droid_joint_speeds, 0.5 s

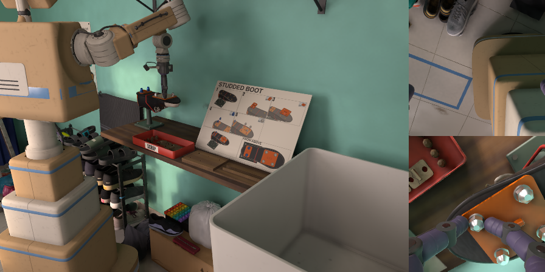R joints 121 39 -121 98 -75 21 118, 413 -325 940, 0 0 -100, 88 47 0, 15, tips 0 -17 146, 0 15 147. L joints 3 16 -35 119 35 -115 94, 272 218 727, 0 0 -100, 0 -100 0, 126, tips 0 75 146, 0 -74 147. Torso joints 462. Base. Camera -911 -860 1269, 91 24 -35, 25 -97 0

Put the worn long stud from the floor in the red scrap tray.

[0.19, -0.02, -0.10, 0.12, 0.05, 0.11, 0.10, 0.84, 0.000, 0.000, 0.000, 0.000, 0.005, 0.000, 0.00, 0.00, 0.00, 0.00, 0.00, 0.00, 0.00, 0.00, 0.000, 0.000, 0.000, 0.000, 0.000, 0.000, 0.000, 0.000, 0.000, 0.000]
